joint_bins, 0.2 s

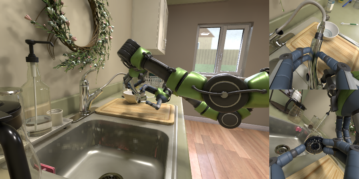R joints 1 35 87 65 -99 -1, 737 -21 306, 63 78 -4, 61 -46 65, 40, tips 0 -29 130, 12 27 130, -12 28 130. L joints -10 69 46 59 -102 55, 817 -64 355, 47 -53 -71, -74 -67 1, 20, tips 0 20 145, 12 -17 145, -12 -19 146. Torso joints 496. Camera 538 607 468, 36 -91 -18, -93 -37 4

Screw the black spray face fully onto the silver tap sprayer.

128 130 125 128 126 127 81 128 129 128 128 128 128 128 128 128 128 128 128 128 128 128 11 128 128 128 128 128 128 128 128 128 128
